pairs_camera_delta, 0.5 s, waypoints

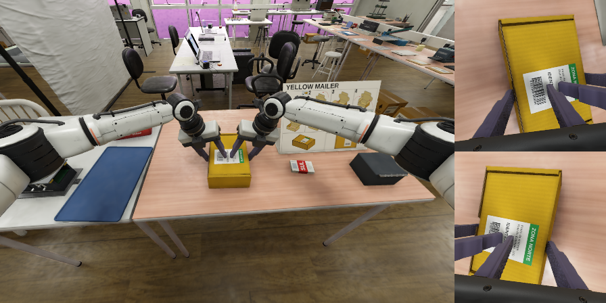R 55 16 642, -31 54 78, 95 16 27, 64. L -46 18 642, 31 52 79, 95 -19 -24, 64. Base. Head 0 46. Camera 1352, 0 -69 -72

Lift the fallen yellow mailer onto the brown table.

R: position x=-2 y=+0 z=-2 rotation rx=+0.0 ry=-2.2 rz=+1.4 grip=-2 | L: position x=+2 y=+0 z=-4 rotation rx=+0.0 ry=+2.3 rz=-0.9 grip=-1 | base forward=+0 left=+0 turn_left=+0.0 | head pan=-0.1 tilt=+0.0
